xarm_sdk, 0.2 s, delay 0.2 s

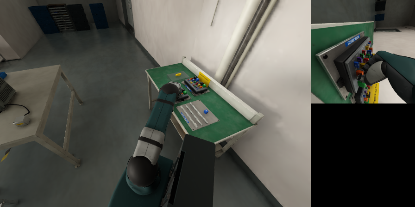R 63 -784 867, -50 -50 -71, 70 -71 1, 0, tips 14 37 124, 16 58 126, 6 45 63. Base. Head -68 46. Camera -30 98 1618, 26 -64 -72, -93 -38 0
arm.set_servo_cartesian([63.3, -783.6, 866.7, 179.3, 44.8, 44.1])
arm.set_gripper_position(0)
arm.move_thumb(14.2, 36.6, 124.1)
arm.move_index(15.7, 58.3, 126.0)
arm.move_middle(6.4, 45.0, 63.3)
base.move(0.0, 0.0, 0.0)
head.move(-67.9, 46.1)

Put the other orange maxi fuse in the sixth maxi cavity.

arm.set_servo_cartesian([62.7, -783.8, 869.8, 179.4, 44.8, 44.2])
arm.set_gripper_position(67)
arm.move_thumb(14.2, 31.6, 123.6)
arm.move_index(15.6, 62.4, 125.3)
arm.move_middle(6.4, 44.6, 70.2)
base.move(0.1, 0.0, 0.0)
head.move(-67.7, 46.0)
